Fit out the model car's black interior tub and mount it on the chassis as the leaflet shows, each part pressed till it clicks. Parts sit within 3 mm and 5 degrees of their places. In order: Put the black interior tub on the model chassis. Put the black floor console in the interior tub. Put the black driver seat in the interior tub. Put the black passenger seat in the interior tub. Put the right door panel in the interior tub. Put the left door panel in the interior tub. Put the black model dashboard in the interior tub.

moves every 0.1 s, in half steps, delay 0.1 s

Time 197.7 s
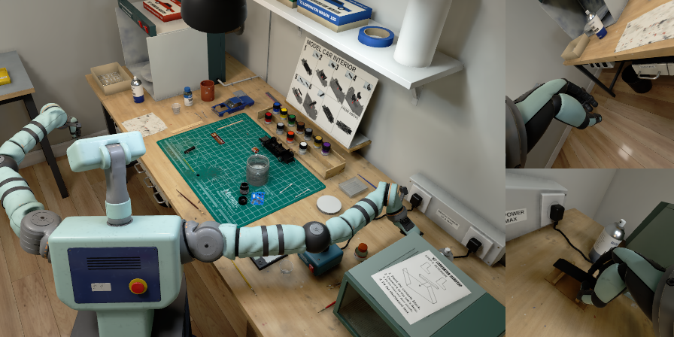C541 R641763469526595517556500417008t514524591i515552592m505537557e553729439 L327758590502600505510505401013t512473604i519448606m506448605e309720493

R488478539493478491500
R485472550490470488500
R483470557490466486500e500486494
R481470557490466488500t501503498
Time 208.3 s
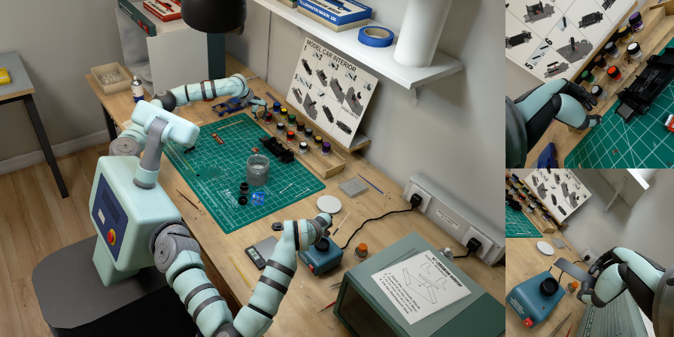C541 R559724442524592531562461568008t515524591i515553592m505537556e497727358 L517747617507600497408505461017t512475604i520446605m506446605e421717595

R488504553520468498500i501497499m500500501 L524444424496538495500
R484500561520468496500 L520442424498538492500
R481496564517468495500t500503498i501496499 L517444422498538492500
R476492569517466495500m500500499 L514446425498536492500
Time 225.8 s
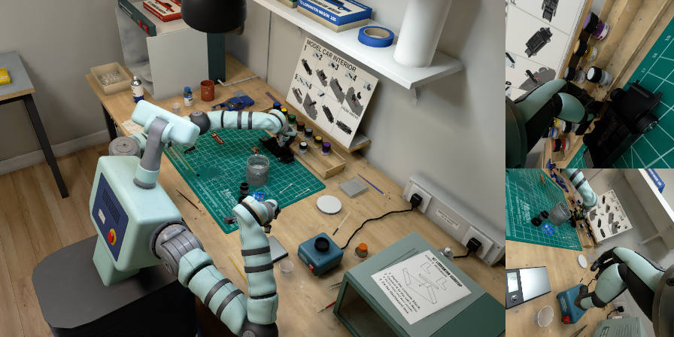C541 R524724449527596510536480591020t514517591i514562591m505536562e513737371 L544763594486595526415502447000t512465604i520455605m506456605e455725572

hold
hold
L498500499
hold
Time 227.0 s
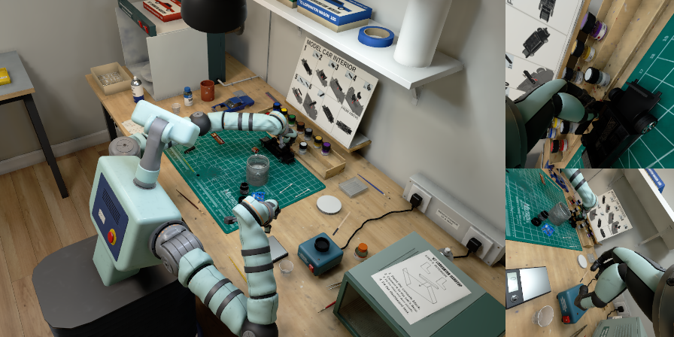C541 R524724449527596510536480591020t514517591i514562591m505536562e513737371 L545765593486596526415502447000t512466605i520455605m506456606e456725571

hold
hold
hold
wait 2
L496494499501500502500t502489496m498507496
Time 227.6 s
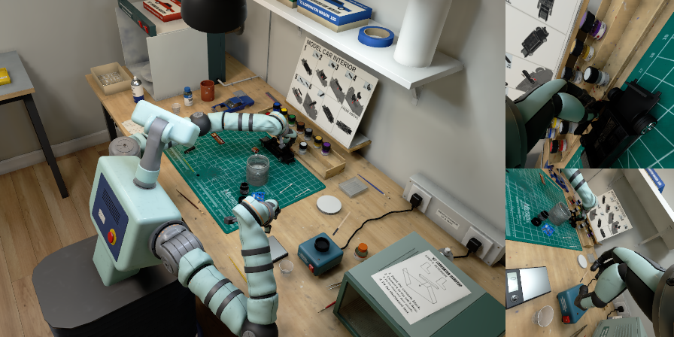C541 R524724449527596510536480591020t514517591i514562591m505536562e513737371 L545765593486595526415502447000t512466605i520455605m506456606e456726571

L496490499502500501500
L495490497502500501500
L495492497502500501500
hold
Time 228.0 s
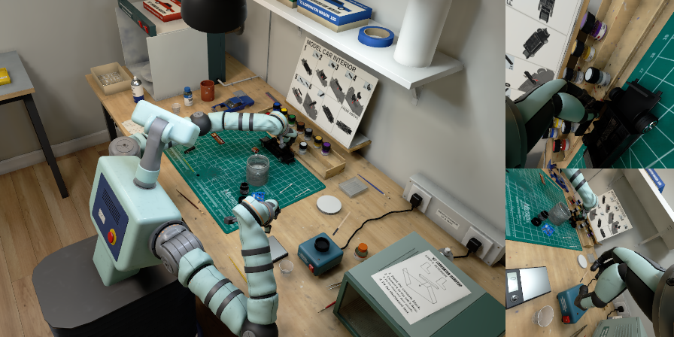C541 R524724449527596510536480591020t514517591i514562591m505536562e513737371 L545764593485595528415502447000t512465605i520455605m505456605e456725571

L498496499
hold
L497498497
hold
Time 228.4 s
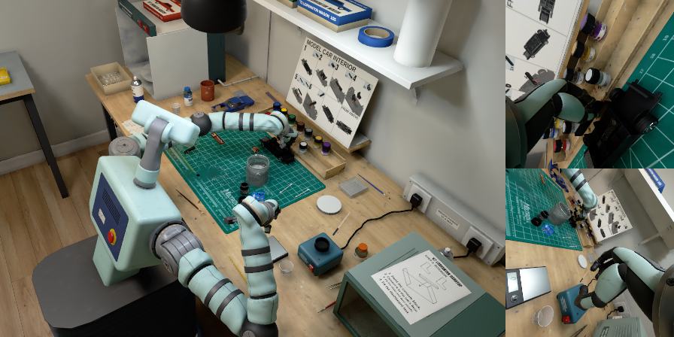C541 R524724449527596510536480591020t514517591i514562591m505536562e513737371 L545764593485595528415502447000t512465605i520455605m505456605e457725570

hold
hold
L498498499
hold
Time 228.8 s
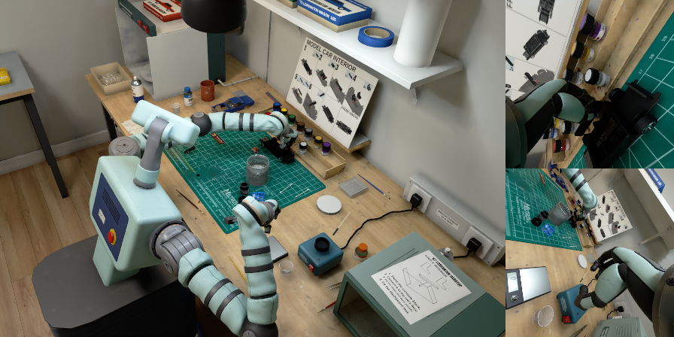C541 R524724449527596510536480591020t514517591i514562591m505536562e513737371 L545764593485595528415502447000t512465605i520455605m505456605e457725570

L497498497
L495500497
L496502499
L496502501
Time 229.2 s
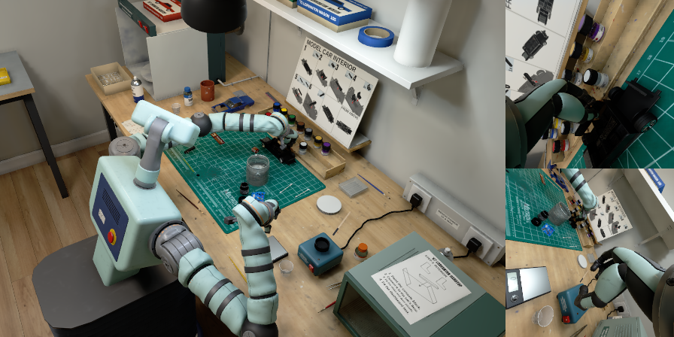C541 R524724449527596510536480591020t514517591i514562591m505536562e513737371 L545764592485595528415502447000t512465605i520455605m505456605e457725570

L498502499
hold
hold
hold
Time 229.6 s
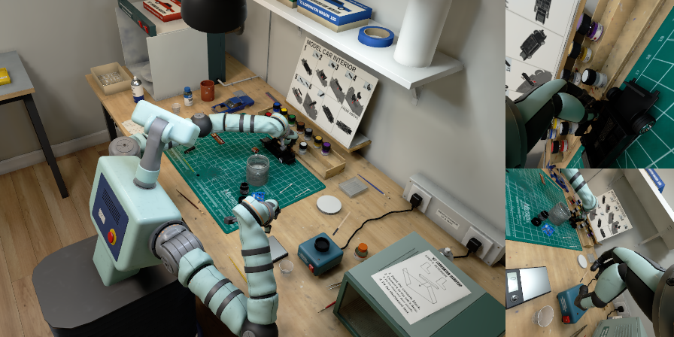C541 R524724449527596510536480591020t514517591i514562591m505536562e513737371 L546765592485595528415502447000t512465605i520455605m505456605e457726570

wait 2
L496496499500504500500t502490496i498506497m500506497
L496496499500506500500
hold
L496498499
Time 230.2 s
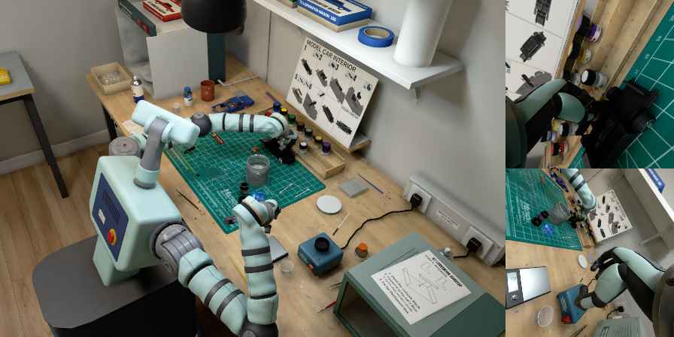C541 R524724449527596510536480591020t514517591i514562591m505536562e513737371 L546765592485595529414502449000t512466604i520456605m505456605e457726570

L496500499498500499500
hold
L496498501497500497500
L496498501497500497500
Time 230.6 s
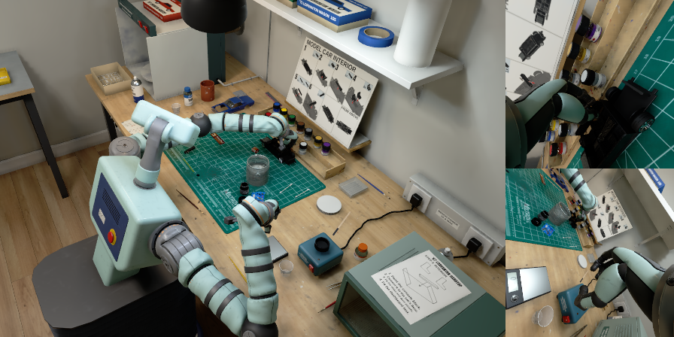C541 R524724449527596510536480591020t514517591i514562591m505536562e513737371 L546766592486595527414502450000t512466604i520456605m505456605e456726571

hold
L496498499
hold
hold
hold
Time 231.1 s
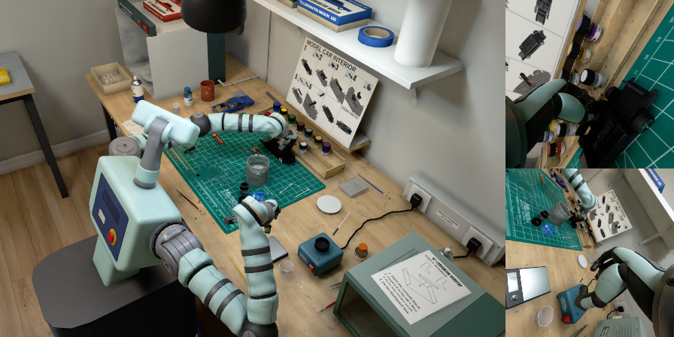C541 R524724449527596510536480591020t514517591i514562591m505536562e513737371 L546766592487596527414502450000t512466604i520456605m505456605e456726571

L498498501498498499500
L498502501495496497500
L498502499495496497500
L496502499495498497500
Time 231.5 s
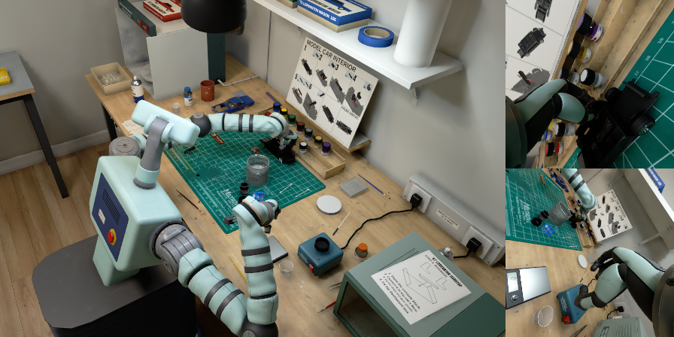C541 R524724449527596510536480591020t514517591i514562591m505536562e513737371 L546767592488596524415502448000t512466604i520456605m505456605e456727571

L496502499
hold
L496500499
L494498500
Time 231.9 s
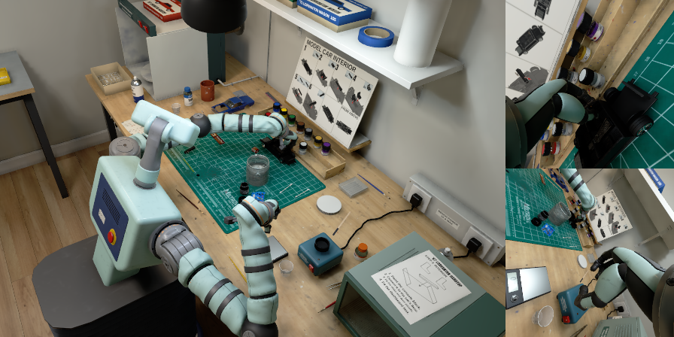C541 R524724449527596510536480591020t514517591i514562591m505536562e513737371 L546767592488597522415502447000t512466604i520456605m505456605e456727571

L493498498
L491498498
L493500498
hold
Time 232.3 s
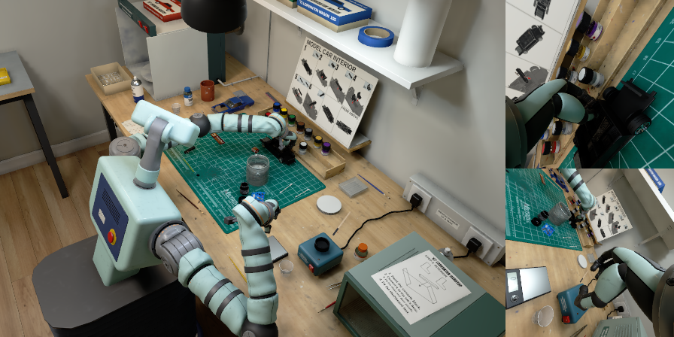C541 R524724449527596510536480591020t514517591i514562591m505536562e513737371 L545768592488597522415502447000t512465604i520455605m505456605e455727572

L496502499
L496502501
hold
L498502501
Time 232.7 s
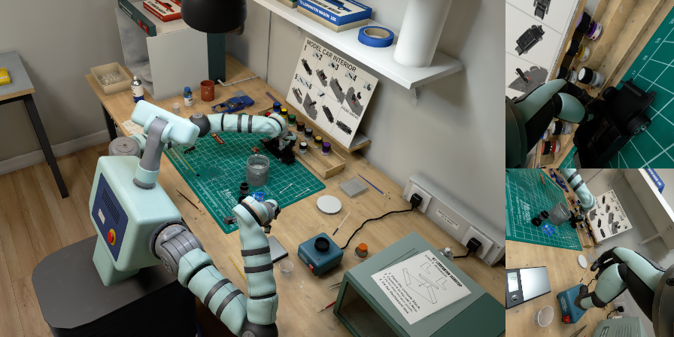C541 R524724449527596511536480591020t514517591i514562591m505536562e513737371 L545768592488597523415502447000t512465604i520455605m505456605e455728572

hold
hold
hold
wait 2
L496500501
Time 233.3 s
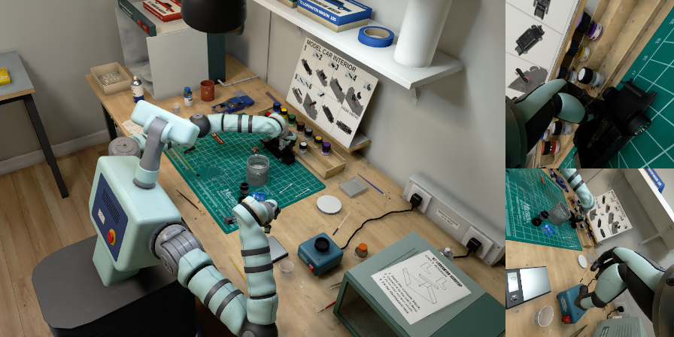C541 R524724449527596510536480591020t514517591i514562591m505536562e513737371 L545768592488597522415502447000t512465604i520455605m505456605e456728572

L496498501t502493498i499504499m500505498
Lt501498499i500501499m500502499
L498498499t500501500i500499500m500499500
Lt500501500i500499500
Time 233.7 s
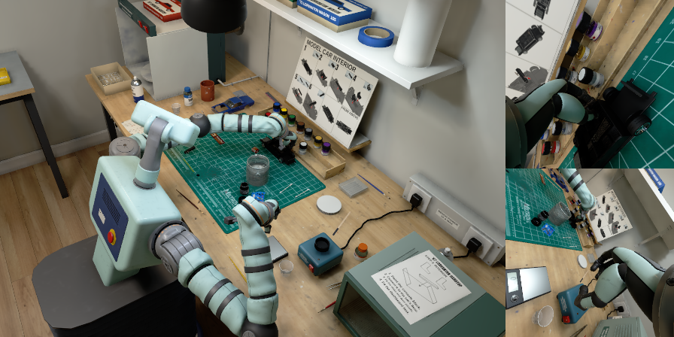C541 R524724449527596510536480591020t514517591i514562591m505536562e513737371 L545768592488597522415502447000t512466604i520455605m506455606e456728572

L496498499t500502500i500498500m500498500
Lt500503500i500498500m500498500
Lt500507500i500495500m500494499
Lt501508500
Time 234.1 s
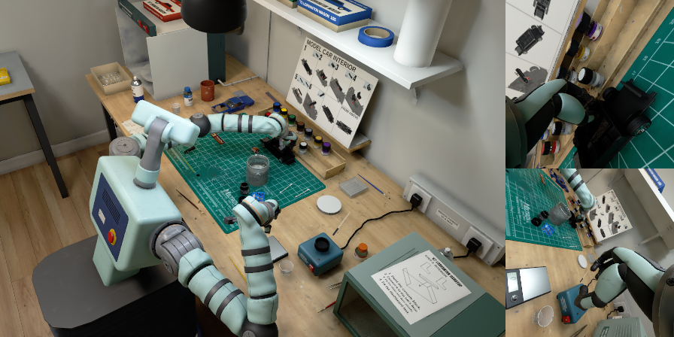C541 R524724449527596510536480591020t514517591i514562591m505536562e513737371 L546768592488597522415502447002t512467604i520452605m506453606e456728572

Lt501508501
Lm500499500
hold
L498490501t500499500
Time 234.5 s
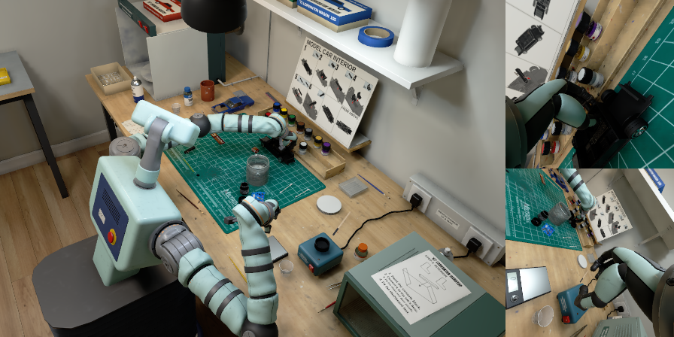C541 R524724449527596510536480591020t514517591i514562591m505536562e513737371 L546768592488597522415502447014t512475604i520449605m506448605e456728572

L498486501t500497500i500502500m500502500
Lt500494500i500504500m500505500
hold
Lt500495500i500504500m500505500
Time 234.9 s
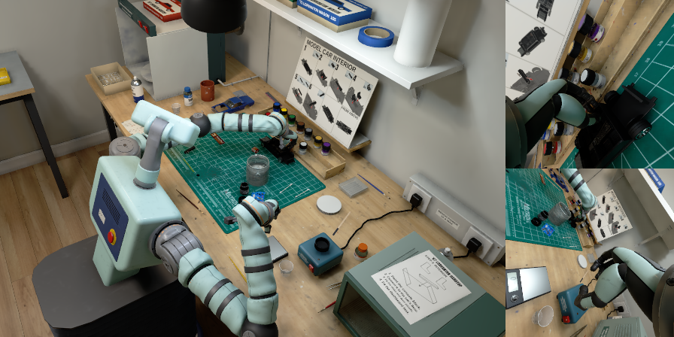C541 R524724449527596510536480591020t514517591i514562591m505536562e513737371 L546766592488597522415502447008t513471605i520451605m506451605e456727571

Lt500495500i500504500m500505500
Lt500495500i500504500m500505500
Lt500495500i500505500
Lt500496498i500501499m499501499
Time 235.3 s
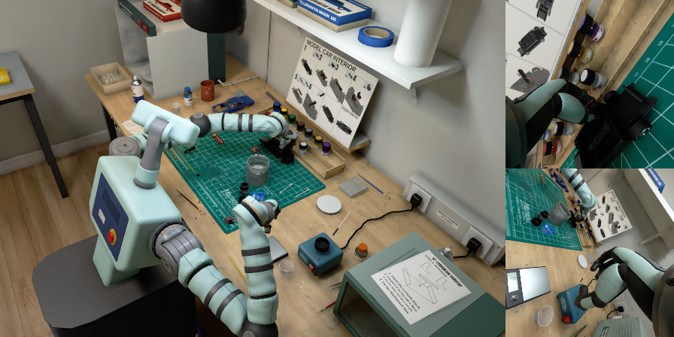C541 R524724449527596510536480591020t514517591i514562591m505536562e513737371 L546766592488597522415502447000t513467605i520455605m506456606e456727571

Lt501492497i499502499m499503498
Lt501488495i498503498m499505497
Lt501489496
Li499505498m500506497
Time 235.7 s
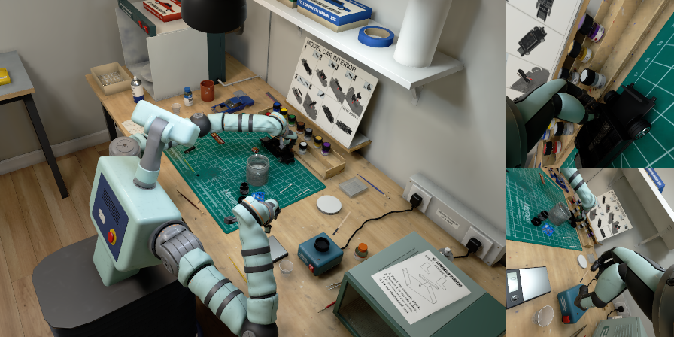C541 R524724449527596510536480591020t514517591i514562591m505536562e513737371 L546767592488597522415502447000t513466604i520455605m505456605e456727571

L496498499t502487495i499507497m499508496
L496504499t503478490i498511495m499511494
L496510499t503475488i497512495m499513493
L496514499t503475487
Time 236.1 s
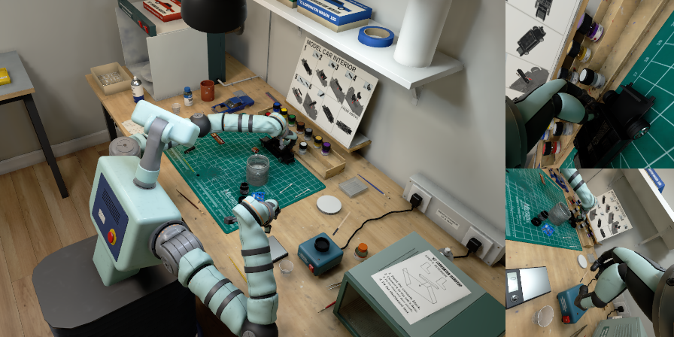C541 R524724449527596510536480591020t514517591i514562591m505536562e513737371 L546767592488597522415502447000t512465604i520456605m505457605e456727572

L496518499
Li498512494m500513492
L496514501m501513493
L497502503
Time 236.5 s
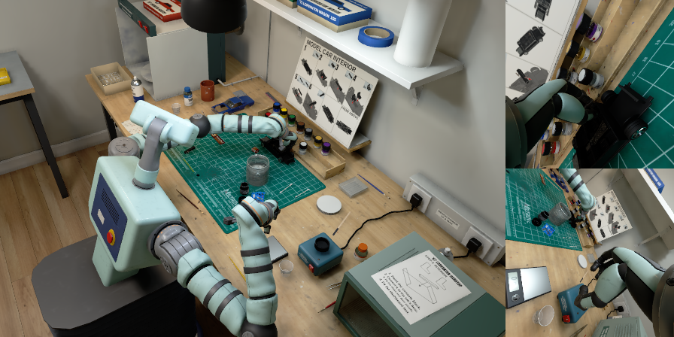C541 R523724449527596511536480591020t514517591i514562591m505536562e513737371 L546768592489597523415503447000t511464604i516456605m504456605e456728571

L496492501
L496490501
L496488501
L496486499
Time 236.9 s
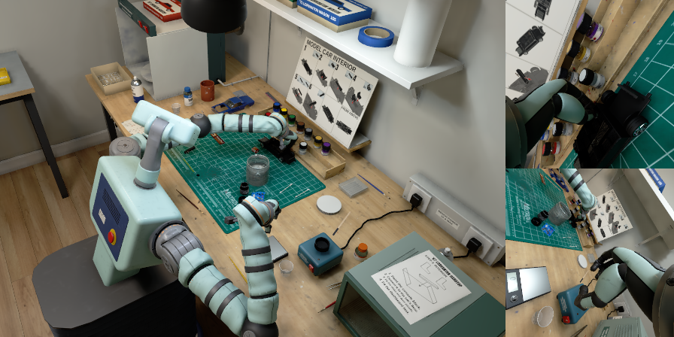C541 R524724449527596510536480591020t514517591i514562591m505536562e513737371 L546767592488597522415502447000t511465604i515456604m503457605e456727571

L495486497
Lt504475487m501510494
hold
hold
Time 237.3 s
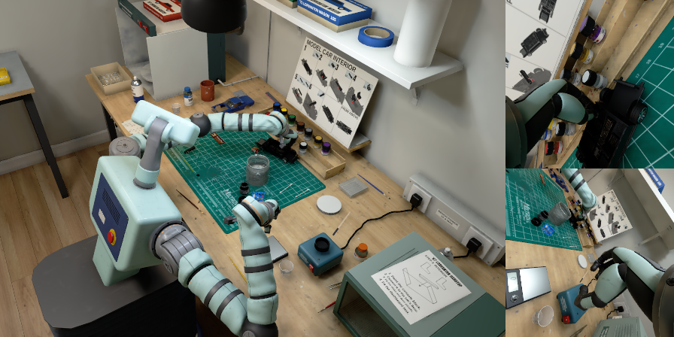C541 R524724449527596510536480591020t514517591i514562591m505536562e513737371 L546765592488597522415502447000t513465604i515455605m505458605e456727571

hold
L496496499500502500500
L494496500500508500500t501475487i501512495
L494498500500514500500
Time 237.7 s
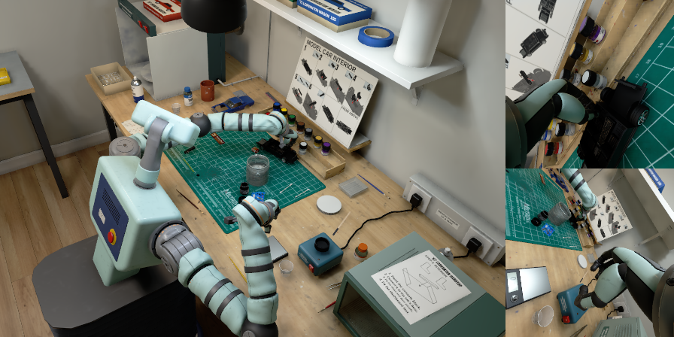C541 R524724449527596510536480591020t514517591i514562591m505536562e513737371 L546765592489597523414502449000t513465604i516456604m506458605e456727571

L494498500500520500500
L493498498500522500500
L495500497499522498500
L496500499499522498500e491502511
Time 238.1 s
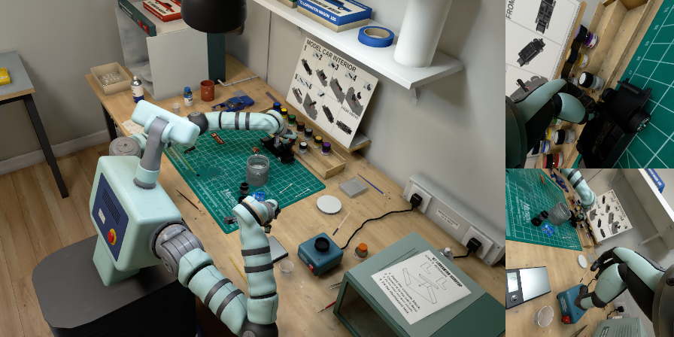C541 R524724449527596510536480591020t514517591i514562591m505536562e513737371 L545766592492597524408502462000t513465604i518456605m507457605e453728575

L496502499500514500500
L496502501
hold
hold
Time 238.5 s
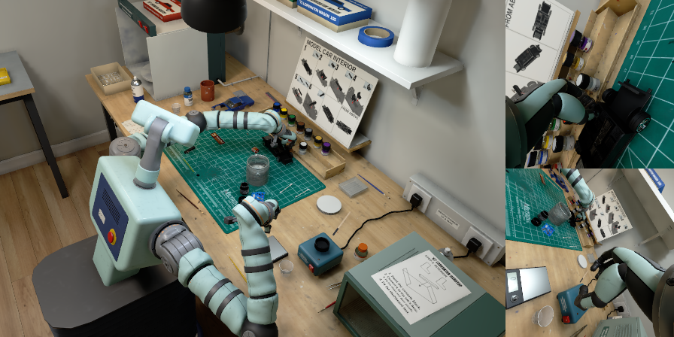C541 R524724449527596510536480591020t514517591i514562591m505536562e513737371 L546767592494597525405502470000t513465604i518456605m507457605e451728577

hold
hold
hold
hold
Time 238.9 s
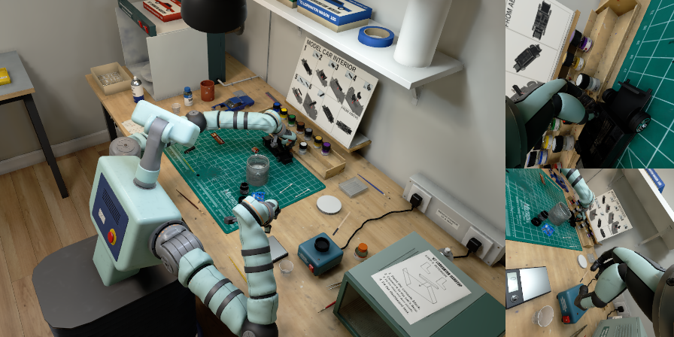C541 R524724449527596510536480591020t514517591i514562591m505536562e513737371 L546767592494597525405502470000t513465604i518456605m507457605e451728577

L495496497500494500500t500478489i499510495m497509495
L493496498500488500500t499481491i499509496m497508496
L491496496500484500500t499482492i499508496m498507496
L491496496500484500500t500484493i499507497
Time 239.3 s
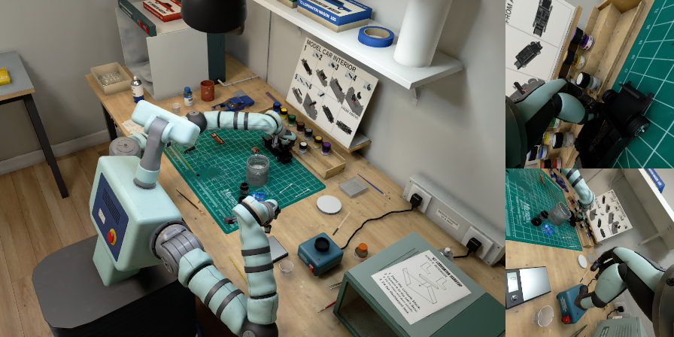C541 R524724449527596510536480591020t514517591i514562591m505536562e513737371 L545767591493597524407502464000t512465604i519456605m504457605e452728576

L493498498500490500500m501507496
L496500499t500485494
Lt500486494
Li499506498m500507497
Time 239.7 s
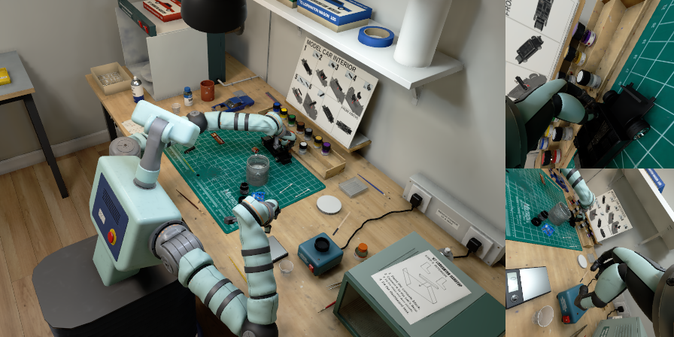C541 R524724449527596510536480591020t514517591i514562591m505536562e513737371 L544767591491597524409502458000t512465604i520456605m505456605e452727576

Lm499506497
Lt500487495m499506497
hold
hold
